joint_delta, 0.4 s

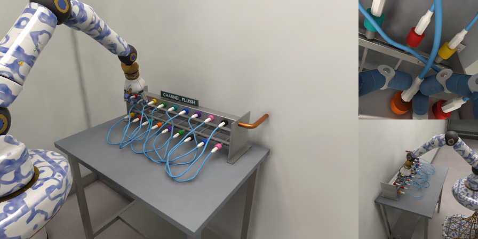R joints -17 41 -8 86 22 34 -92, 656 159 124, 32 20 -93, 0 98 21, 8, tips 0 -16 133, 7 6 130, -8 8 132. Torso joints 552. Base. Camera -45 -648 511, 71 57 -41, 63 -78 0

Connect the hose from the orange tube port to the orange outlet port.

R501498499497499504500492t500506497i497497498m503493496 B500500500
